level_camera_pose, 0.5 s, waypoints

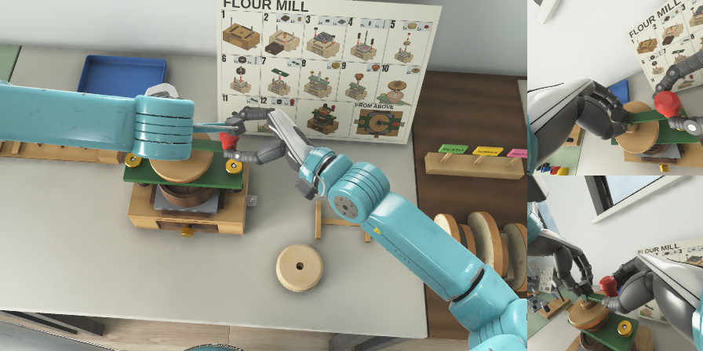R -42 663 367, -91 42 5, -5 -24 97, 23, tips 15 27 125, 23 65 126, 6 65 126. L -131 655 372, 1 100 0, 38 0 -92, 23, tips 14 -26 124, 25 -65 125, 6 -64 125. Base. Camera 918, 1 91 42, 100 -2 0
R490666342409542505495476597023t500500500i500500500m500500500 L467664343501600500538500408023t500500500i500500500m500500500 B500500500

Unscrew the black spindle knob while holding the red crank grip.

R490666342409542506495476597021t500502499i500498499 L467664343500600500591500458010t501499499i500501500
